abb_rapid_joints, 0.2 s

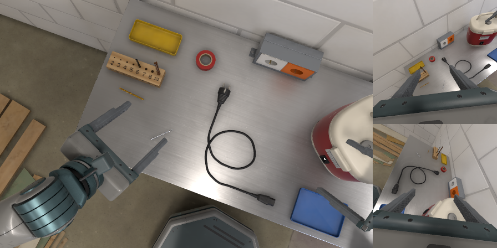R joints 58 21 -35 119 -105 89 -30, 567 29 224, 20 74 -65, 92 9 39, 128. L joints 72 110 -36 137 -78 69 19, 406 465 347, 70 -10 -71, -24 -96 -11, 96. Torso joints 682. Camera 384 347 1036, 11 6 -99, 52 -86 0
T_ROB_R: MoveAbsJ [57.7,20.8,-34.6,118.7,-105.1,89.2,-29.7], vmax, fine, tool0;
T_ROB_R: g_MoveTo 128.0;
T_ROB_L: MoveAbsJ [71.9,110.1,-35.7,136.9,-77.6,69.3,19.1], vmax, fine, tool0;
T_ROB_L: g_MoveTo 96.0;
Set_torso [681.7];

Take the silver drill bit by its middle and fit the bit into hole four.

T_ROB_R: MoveAbsJ [57.7,20.8,-34.6,118.6,-105.1,89.2,-29.8], vmax, fine, tool0;
T_ROB_L: MoveAbsJ [63.6,97.5,-30.9,131.8,-81.4,79.4,16.5], vmax, fine, tool0;
T_ROB_L: g_MoveTo 75.9;
